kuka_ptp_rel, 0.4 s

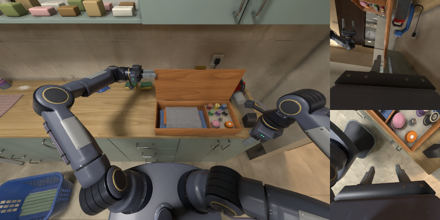R joints 119 41 135 119 -46 100 -25, 242 -363 202, 0 0 -100, 71 -70 0, 60. L joints 24 49 35 70 47 73 79, 580 61 285, 0 -100 0, 100 0 -10, 22. Torso joints 505. Base. Head 0 53. Camera 47 -1 651, 61 0 -80, 0 -100 0

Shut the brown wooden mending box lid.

L: PTP_REL {A1 -0.60, A2 0.05, A3 0.06, A4 0.37, A5 0.22, A6 -0.92, A7 0.03}
L: GRIP(15.3)
